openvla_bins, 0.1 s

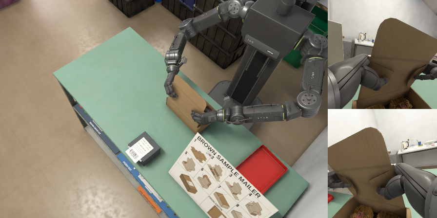R 70 -74 1320, 48 87 11, -74 47 -48, 7, tips 12 31 103, 18 51 105, 4 51 104, -10 51 102, -24 50 92. L 150 9 1276, -64 -31 71, 75 -46 48, 4, tips 13 -32 103, 16 -49 105, 3 -49 104, -10 -49 102, -24 -48 92. Base. Camera 2084, 4 -48 -88

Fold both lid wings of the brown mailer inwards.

120 119 132 129 129 128 15 128 128 128 128 128 128 127 129 128 129 129 128 129 129 128 128 128 129 128 128 128 0 128 128 128 128 128 128 128 128 128 128 128 128 128 128 128 128 128 128
